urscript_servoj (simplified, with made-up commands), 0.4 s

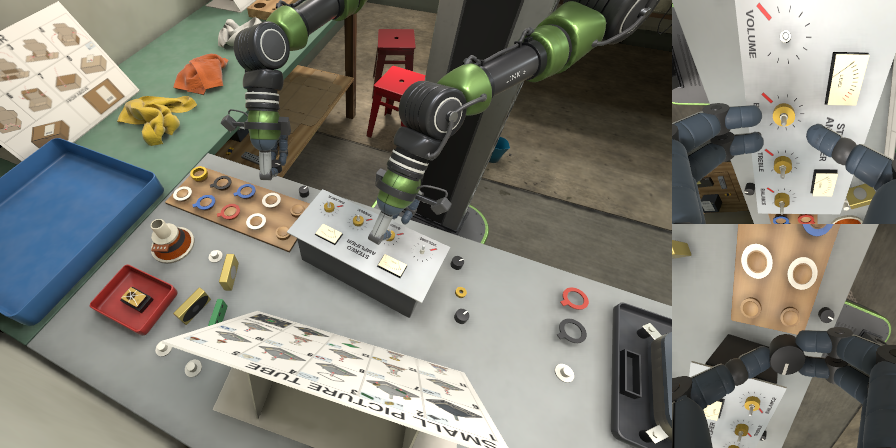R joints 7 -7 94 26 -55 138, 484 -223 166, 0 0 -100, -89 -45 0, 17, tips 0 -17 129, 12 17 130, -12 17 130. L joints -28 -2 87 -21 -49 -148, 481 52 149, 0 0 -100, 100 -6 0, 33, tips 0 26 128, 12 -25 130, -12 -23 129. Torso joints 834. Base. Camera 852 185 703, -48 -34 -81, -54 84 -4
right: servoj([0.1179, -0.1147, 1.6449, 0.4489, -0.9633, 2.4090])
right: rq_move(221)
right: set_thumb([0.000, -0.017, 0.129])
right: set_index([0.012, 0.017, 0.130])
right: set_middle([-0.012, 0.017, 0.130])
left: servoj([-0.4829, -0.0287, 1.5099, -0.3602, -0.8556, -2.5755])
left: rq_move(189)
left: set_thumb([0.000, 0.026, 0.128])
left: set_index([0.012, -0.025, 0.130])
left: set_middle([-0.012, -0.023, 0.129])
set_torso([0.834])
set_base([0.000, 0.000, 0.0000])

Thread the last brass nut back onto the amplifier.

right: servoj([-0.1048, -0.0800, 1.6056, 0.4556, -0.9905, 2.3673])
right: rq_move(251)
right: set_thumb([0.000, -0.007, 0.125])
right: set_index([0.012, 0.006, 0.123])
right: set_middle([-0.012, 0.007, 0.125])
left: servoj([-0.4232, -0.0444, 1.5739, -0.6653, -1.2549, -1.8915])
left: rq_move(179)
left: set_thumb([0.000, 0.028, 0.129])
left: set_index([0.012, -0.027, 0.130])
left: set_middle([-0.012, -0.026, 0.130])
set_base([0.000, 0.000, 0.0002])
